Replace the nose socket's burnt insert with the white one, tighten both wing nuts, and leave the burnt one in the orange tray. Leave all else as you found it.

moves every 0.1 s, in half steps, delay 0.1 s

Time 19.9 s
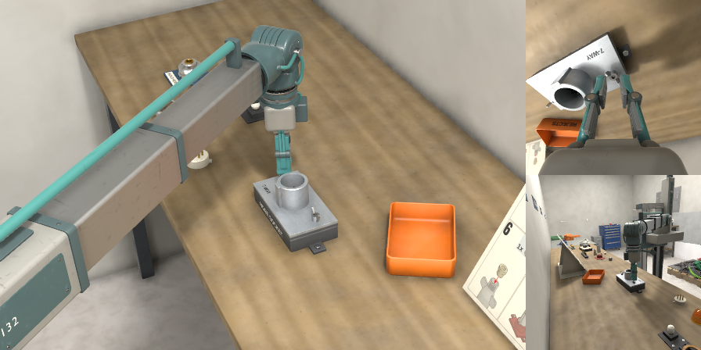C535 R492723576500600500536500593020e480666554

R500500500500658500500
R500500500500658500500
R500500500500658500500
R500500500500656500500
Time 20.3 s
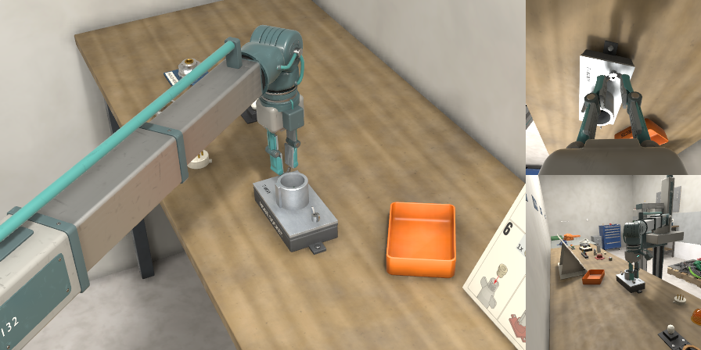C535 R492723576500600500596500530020e480666554

R500502500500648500500
R500512500500608500500
R500522500
R500522500
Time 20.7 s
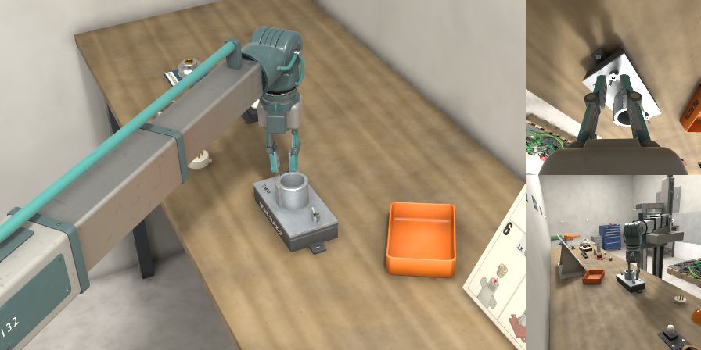C535 R492725576500600500597500475020e480668554

hold
hold
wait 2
R500500500500500500480
R500500500500498500500
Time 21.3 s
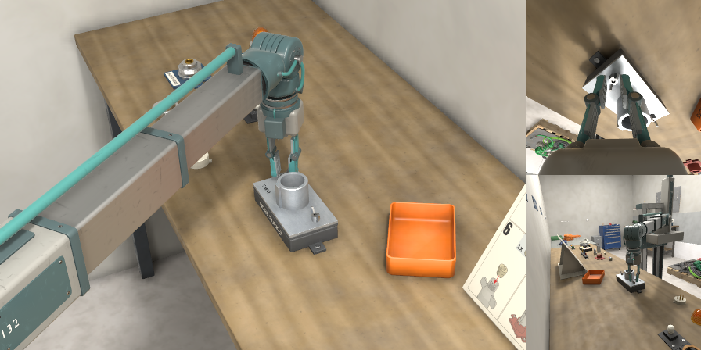C535 R492727576500600500596500472020e480669554

R500500500500496500500
R500500500500488500500
R500500500500448500500
R500500500500400500500
